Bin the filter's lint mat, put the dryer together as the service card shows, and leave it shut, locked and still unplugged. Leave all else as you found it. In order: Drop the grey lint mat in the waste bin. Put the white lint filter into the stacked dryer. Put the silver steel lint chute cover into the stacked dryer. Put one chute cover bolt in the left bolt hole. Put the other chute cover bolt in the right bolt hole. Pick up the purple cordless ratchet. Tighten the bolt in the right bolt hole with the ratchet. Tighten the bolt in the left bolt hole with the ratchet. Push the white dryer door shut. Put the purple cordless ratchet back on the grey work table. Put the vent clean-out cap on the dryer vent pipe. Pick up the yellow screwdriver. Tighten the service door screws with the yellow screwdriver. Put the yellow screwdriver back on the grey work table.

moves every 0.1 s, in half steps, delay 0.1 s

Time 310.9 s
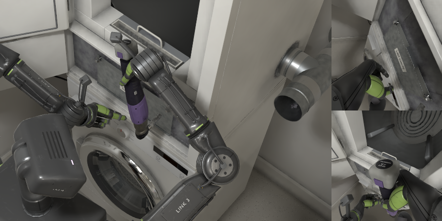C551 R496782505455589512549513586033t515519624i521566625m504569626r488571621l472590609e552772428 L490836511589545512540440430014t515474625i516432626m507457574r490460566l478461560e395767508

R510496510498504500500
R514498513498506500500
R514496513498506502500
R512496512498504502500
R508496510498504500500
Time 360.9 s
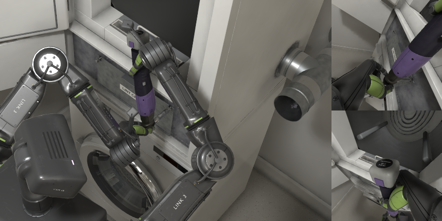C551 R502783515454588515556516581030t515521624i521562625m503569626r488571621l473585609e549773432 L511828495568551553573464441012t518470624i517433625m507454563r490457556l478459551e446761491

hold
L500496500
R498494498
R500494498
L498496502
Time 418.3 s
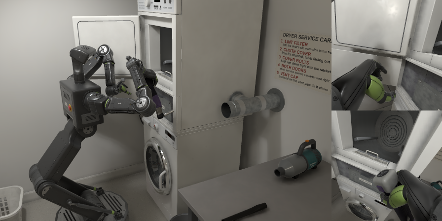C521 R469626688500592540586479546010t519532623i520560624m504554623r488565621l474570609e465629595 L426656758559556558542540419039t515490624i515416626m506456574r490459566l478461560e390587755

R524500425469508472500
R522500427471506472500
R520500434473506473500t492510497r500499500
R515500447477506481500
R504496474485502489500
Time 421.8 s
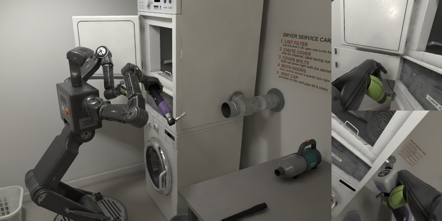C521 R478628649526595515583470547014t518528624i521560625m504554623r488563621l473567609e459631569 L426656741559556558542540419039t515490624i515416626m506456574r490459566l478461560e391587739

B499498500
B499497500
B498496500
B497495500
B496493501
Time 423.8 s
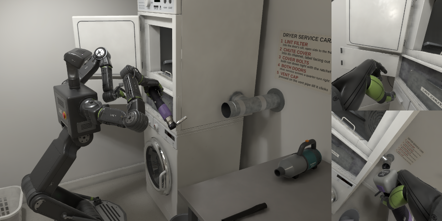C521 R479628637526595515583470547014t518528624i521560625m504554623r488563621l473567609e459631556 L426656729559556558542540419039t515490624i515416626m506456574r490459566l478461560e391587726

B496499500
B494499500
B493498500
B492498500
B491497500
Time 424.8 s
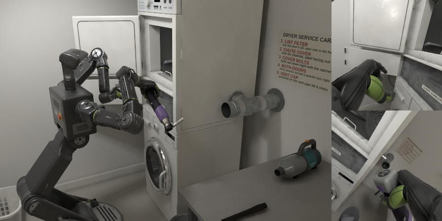C521 R474628630526595515583470547014t518528624i521560625m504554623r488563621l473567609e454631549 L421656722559556558542540419039t515490624i515416626m506456574r490459566l478461560e385587719

B491497500
B492498500
B493498500
B494498500
B495499500
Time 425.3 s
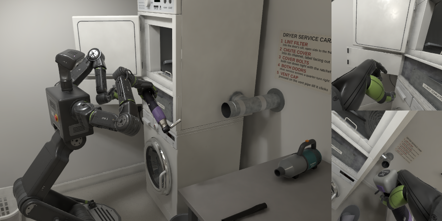C521 R471628627526595515583470547014t518528624i521560625m504554623r488563621l473567609e451631546 L418656719559556558542540419039t515490624i515416626m506456574r490459566l478461560e383587716

B496499500
hold
hold
B499500500
B497499500
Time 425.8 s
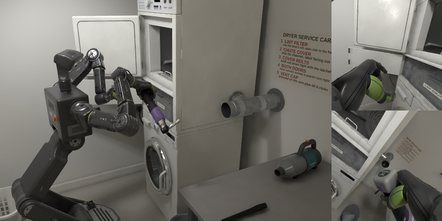C521 R470628626526595515583470547014t518528624i521560625m504554623r488563621l473567609e450631545 L417656718559556558542540419039t515490624i515416626m506456574r490459566l478461560e382587715

B496499500
B495499500
B493498500
B492498500
B491498500
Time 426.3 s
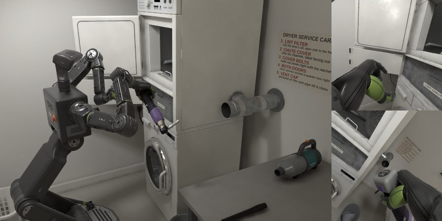C521 R468628624526595515583470547014t518528624i521560625m504554623r488563621l473567609e448631542 L415656715559556558542540419039t515490624i515416626m506456574r490459566l478461560e380587712

B491497500
B490497500
B490497500
B490498500
B491498500
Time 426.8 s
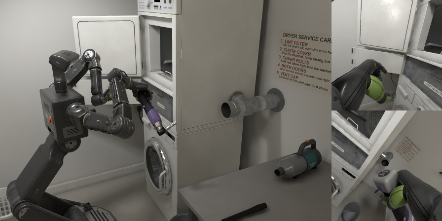C521 R464628619526595515583470547014t518528624i521560625m504554623r488563621l473567609e444631538 L412656711559556558542540419039t515490624i515416626m506456574r490459566l478461560e376587708

B491498500
B492497500
B493498500
B494498500
B495499500
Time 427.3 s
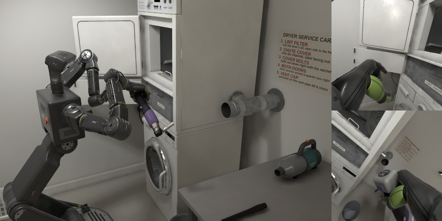C521 R461628616526595515583470547014t518528624i521560625m504554623r488563621l473567609e442631535 L409656708559556559542540419039t515490624i515416626m506456574r490459566l478461560e373587705

B496499500
hold
B499499500
B497499500
B495499500
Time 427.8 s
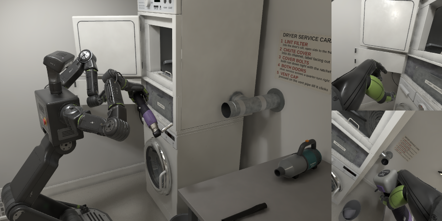C521 R460628615526595515583470547014t518528624i521560625m504554623r488563621l473567609e441631534 L408656707559556558542540419039t515490624i515416626m506456574r490459566l478461560e372587704

B493498500
B493498500
hold
hold
hold
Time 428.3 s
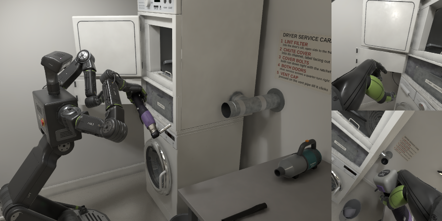C521 R458628612527595515583469547014t518528624i521560625m504554623r488563621l473567609e439631532 L405656704559556559542541419039t515490624i515416626m506456574r490459566l478461560e371587702

hold
hold
hold
hold
hold
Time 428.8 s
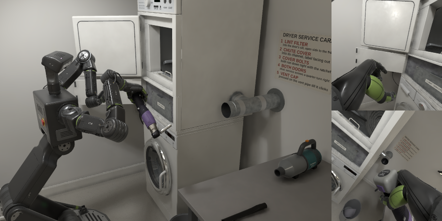C521 R458628613526595515583470547014t518528624i521560625m504554623r488563621l473567609e439631532 L406656704559556558542540419039t515490624i515416626m506456574r490459566l478461560e371587702

hold
hold
hold
hold
R494496499 L496502499
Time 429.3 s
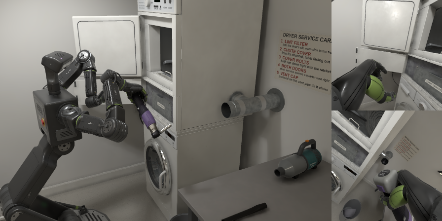C521 R459628613526595515583470547014t518528624i521560625m504554623r488563621l473567609e439631532 L406656705559556558542540419039t515490624i515416626m506456574r490459566l478461560e371587702

R494506499e500514498 L496514501e502516498
R496522501e500532500 L496528501e500530498
R496536501e502544502 L496540501e502542500
R496544501e497546497 L496548501e508548498
R496542501e497546497 L496550501e507548496
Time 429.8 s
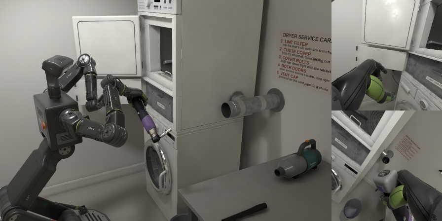C521 R458638613526595515583470548014t518528624i521560625m504554623r488563621l473567609e438639531 L406666704559556559542540419039t515490624i515416626m506456574r490459566l478461560e372596702

R496538501e500546502 L498544500e503546497
R496532501e505544503 L496538501e500542498
R496534501e503544503 L496540501e502542500
R496534501e502544502 L496542501e503542497
R496534499e502542502 L498540500e502542498
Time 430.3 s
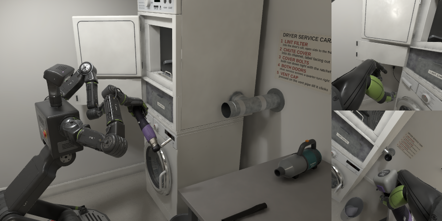C521 R458650613526595515583470548014t518528624i521560625m504554623r488563621l473567609e438651531 L406678704559556558542540419039t515490624i515416626m506456574r490459566l478461560e372608701

R496532499e503542503 L498538500e500542498
R496530501e506542507 L496536501e498540500
R497522503e509538510 L496528501e492534500
R496508501e506526507 L496514501e494520499
Re503510503
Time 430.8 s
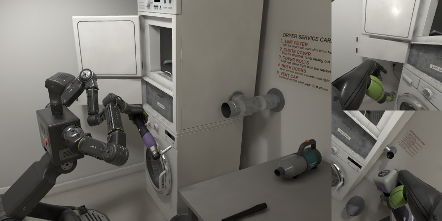C521 R458658613526595515583470547014t518528624i521560625m504554623r488563621l473567609e438661531 L406686704559556558542540419039t515490624i515416626m506456574r490459566l478461560e371617702

Re505502505 Le502500498
hold
R497494503
hold
hold
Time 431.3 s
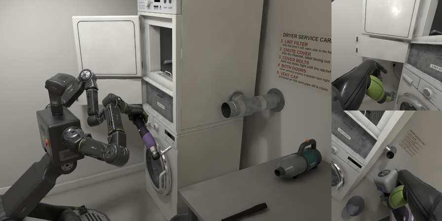C521 R458658613526595515583470547014t518528624i521560625m504554623r488563621l473567609e439661532 L406686704559556558542540419039t515490624i515416626m506456574r490459566l478461560e371617702

hold
Lt500501500i500498500m500500501
Lt500506501i501492501m500499514r500501505l501500501
Lt500514501i504485500m499489534r499497529l502502516
Lt500518499i505485499m498458547r498469552l499488540
Lt500516498i505486498m498445536r496442549l494457547
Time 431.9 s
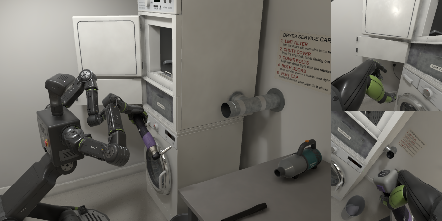C521 R458658613526595515583470547014t518528624i521560625m504554623r488563621l473567609e439661532 L406686704559556558542540419056t515500625i517405626m505453598r489461583l480463568e370617702

Lm499453517r499443527l492438528
Lm500472503r499462505l493449506
Lm500487500r501483498l499474494
Lt500499500i500502501m500499500r500494499l500492497
L491496506497496495500t500487501i500515501m500511499r500510499l501506503e496490499
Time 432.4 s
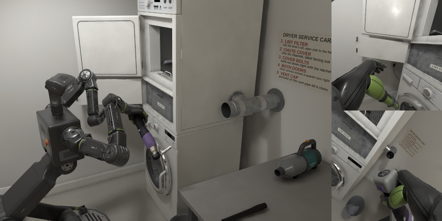C521 R458658613526595515583470547014t518528624i521560625m504554623r488563621l473567609e439661532 L406686704559556558542540419096t515512623i521394624m504395626r488396622l472400605e370617702

L481490515489492486500t500484501i500511501m500511500r500512500l500506503e479476497
L472484523483488479500i500512500m500512500r500512500l500508504e460460495
L467484526480484474500t500494500i500503499m500505500l500503501e452458499
L469482528479482472500t500496500i500501500m500501500l500502501e453472517
L479480525480482474500t500499500i500502500m500501500
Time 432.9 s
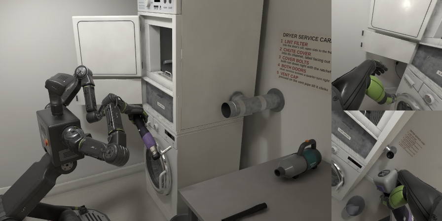C521 R458658613526595515583470547014t518528624i521560625m504554623r488563621l473567609e439661532 L400683709562553558556521420072t515496624i521409625m504410625r488410622l472408608e360609703

L485480526480484474500
L486478528479484472500i500502500m500502500
L484476528477482472500
L484474528478482474500
L482474529480484474500
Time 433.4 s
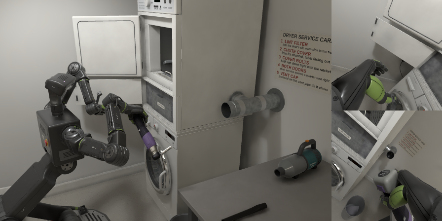C521 R458658613526595515583470547014t518528624i521560625m504554623r488563621l473567609e439661532 L396678716565548558570490429070t515495624i521411625m504410625r488410622l472408608e346607715

L478474530482482473500
L475474533480482474500
L475474533479482472500
L471476533479482472500
L469478534480480474500
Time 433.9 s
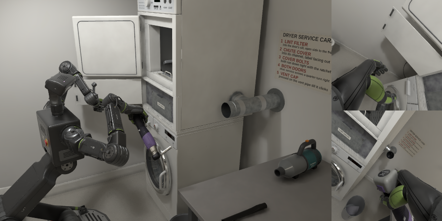C521 R458658613526595515583470547014t518528624i521560625m504554623r488563621l473567609e439661532 L391671724567543560574459446070t515495624i521411625m504410625r488410622l472408608e328610726

L467478534482480475500
L464478533482480473500
L461480534480480474500
L458482532480480474500
L458484532480480474500
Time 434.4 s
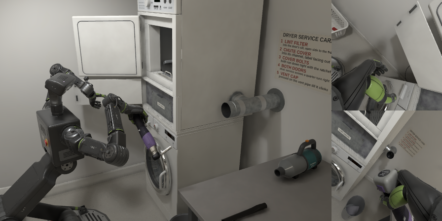C521 R458658613526595515583470547014t518528624i521560625m504554623r488563621l473567609e439661532 L382665733565538565569434470070t515495624i521411625m504410625r488410622l472408608e308618734

L458484530480480474500e438558533
L455488529480480476500e444566531
L455492527480480476500
L456494524482480473500
L455496520482480473500
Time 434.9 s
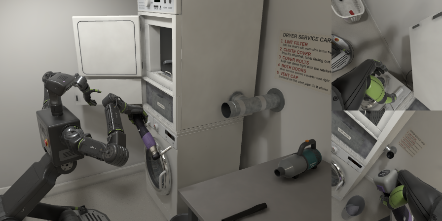C521 R458658613526595515583470547014t518528624i521560625m504554623r488563621l473567609e439661532 L370662741562536570553416496070t515495624i521411625m504410625r488410622l472408608e292634741

L455500519480478476500e462564513
L457500516478478476500e468566512
L461498519478480476500e469564507
L466492522480480476500e474554502
L471488525480478476500
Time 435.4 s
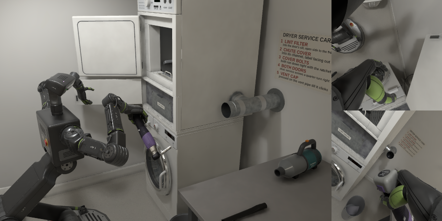C521 R458658613526595515583470547014t518528624i521560625m504554623r488563621l473567609e438661531 L359661746556536575531407522070t515495624i521411625m504410625r488410622l472408608e282651743

L473484527480478476500
L472484529480478476500
L472484529480480476500
L472484529478480476500
L473482527478480476500
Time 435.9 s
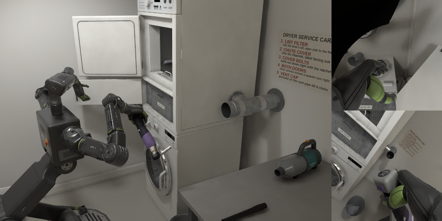C521 R458658613526595515583470547014t518528624i521560625m504554623r488563621l473567609e438661531 L351658753549539578503410543070t515495624i521411625m504410625r488410622l472408608e276661742

L480486521486484483500
hold
L498498502500498498500
hold
hold
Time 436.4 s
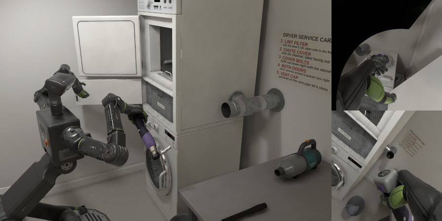C521 R458658613526595515583470547014t518528624i521560625m504554623r488563621l473567609e438661531 L348655757546541579489415551070t515495624i521411625m504410625r488410622l472408608e275664741

hold
hold
L500502502
hold
L500500502
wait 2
L489492513490492490500
L477486524481484480500
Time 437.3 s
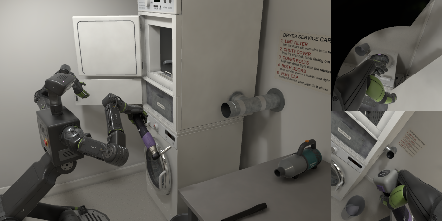C521 R458658613526595515583470547014t518528624i521560625m504554623r488563621l473567609e438661531 L348656757546541579489415551070t515495624i521411625m504410625r488410622l472408608e275664741

L472484529478480476500
L474482529478480476500
L474482529478480476500
L474484531478480476500
L474482531478480476500
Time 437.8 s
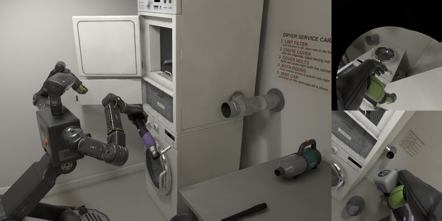C521 R458658613526595515583470547014t518528624i521560625m504554623r488563621l473567609e438661531 L340652765541548577461433563070t515495624i521411625m504410625r488410622l472408608e272670740

L476482528478480476500
L476482528478480476500e488508494
L474484529478480476500
L474484529476480477500
L474482531478480476500
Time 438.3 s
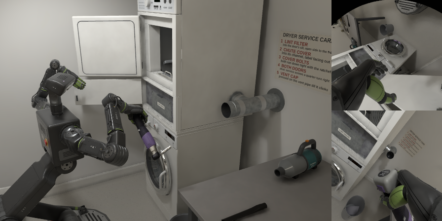C521 R458658613526595515583470547014t518528624i521560625m504554623r488563621l473567609e438661531 L333647772539555574436458565070t515495624i521411625m504410625r488410622l472408608e270672738

L474482531478482476500
L474484531478482476500
L474482531476482477500
L476482530476482477500
L476484530478482476500
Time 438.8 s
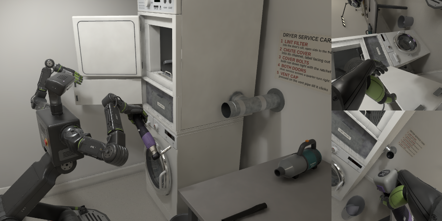C521 R458658613526595515583470547014t518528624i521560625m504554623r488563621l473567609e438661531 L326643780540563567419489558070t515495624i521411625m504410625r488410622l472408608e270672738

L474484531478482474500
L474484531478482474500
L476482530478482476500
L476482528478484476500
L476482528478484474500
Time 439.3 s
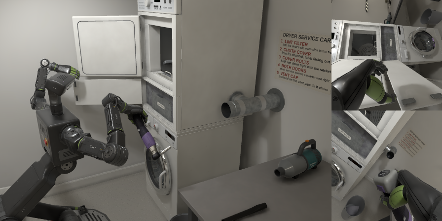C521 R458658613526595515583470547014t518528624i521560625m504554623r488563621l473567609e438661531 L320639788544567560412520543070t515495624i521411625m504410625r488410622l472408608e269673738

L474484531476484475500
L474484531478484474500
L474484531478484474500
L474484531478484474500
L476484530478486474500
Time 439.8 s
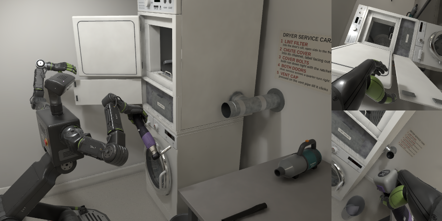C521 R458658613526595515583470547014t518528624i521560625m504554623r488563621l473567609e438661531 L313635796553567552416549522070t515495624i521411625m504410625r488410622l472408608e269672738

L476484530479486472500
L474484531479486472500
L474486531477486472500
L476484530477486472500
L476484530479486472500
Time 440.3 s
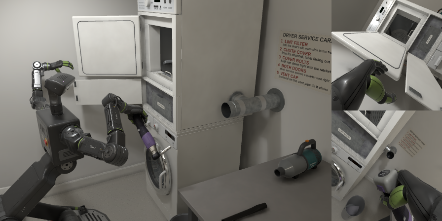C521 R458658613526595515583470547014t518528624i521560625m504554623r488563621l473567609e438661531 L306631804564562546430572499070t515495624i521411625m504410625r488410622l472408608e270672738

L474484531480486474500
L474486531480486474500
L479488525480486476500
L483490522483488479500
L489492513491494488500
